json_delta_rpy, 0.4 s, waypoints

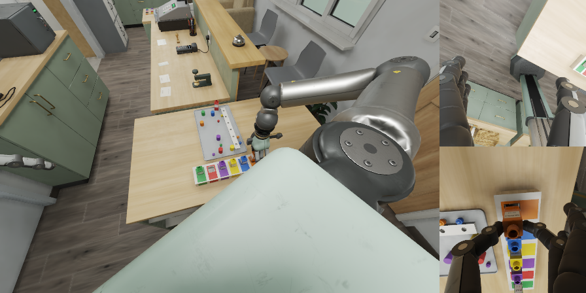R 285 -403 962, -3 -2 -100, -92 39 2, 22, tips 0 -20 144, 23 78 145, 0 19 146, -23 78 145. L 491 268 1253, 0 0 -100, 0 -100 0, 126, tips 0 76 145, 23 -74 147, 0 -74 147, -23 -74 147. Base. Head -38 57. Camera 109 -44 1578, 43 -33 -84, -62 -79 0

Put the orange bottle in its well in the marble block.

{"right": {"position": {"x": 0.0, "y": 0.0, "z": -24.0}, "rotation": {"roll": 0.0, "pitch": 0.0, "yaw": -0.1}, "grip": 0.06, "thumb": {"thumb_x": 0.0, "thumb_y": 15.5, "thumb_z": -5.9}, "index": {"index_x": 0.0, "index_y": -0.2, "index_z": 0.1}, "middle": {"middle_x": 0.0, "middle_y": -22.4, "middle_z": -9.3}, "ring": {"ring_x": 0.0, "ring_y": -0.4, "ring_z": 0.2}}, "left": {"position": {"x": -0.5, "y": -0.2, "z": 0.3}, "rotation": {"roll": -0.1, "pitch": -0.1, "yaw": 0.0}}, "base": {"forward": -0.2, "left": 0.2, "turn_left": 0.0}}
